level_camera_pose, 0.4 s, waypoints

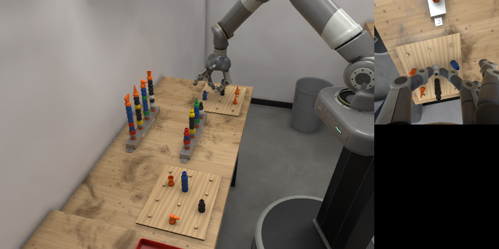R 129 737 1304, -5 100 3, -85 -6 52, 12, tips 0 -19 175, 30 105 171, 0 16 178, -30 105 171. Base. Camera 840, -1 60 80, 100 2 0
R532684576495600503415494552012t500500500i500500500m500500500r500500500 B500500500

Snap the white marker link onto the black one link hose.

R522674556496600502408495540000t500507498i500492504m500489496r500493504
